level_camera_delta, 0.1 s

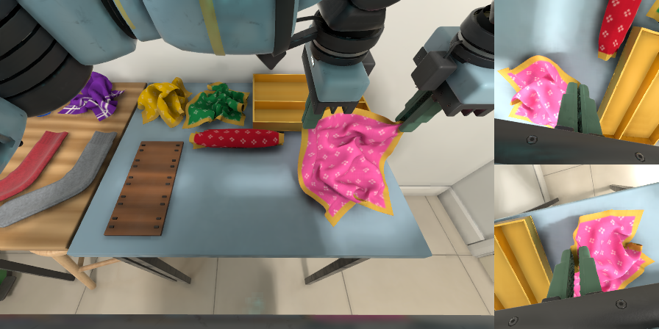R 267 238 259, 0 99 12, 0 12 -99, 8. L 104 235 260, 1 99 13, -1 -13 99, 2. Base. Head 0 54. Camera 371, 0 81 58, 100 0 0

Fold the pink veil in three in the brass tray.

R496485502504500500496 L494485500504501500498
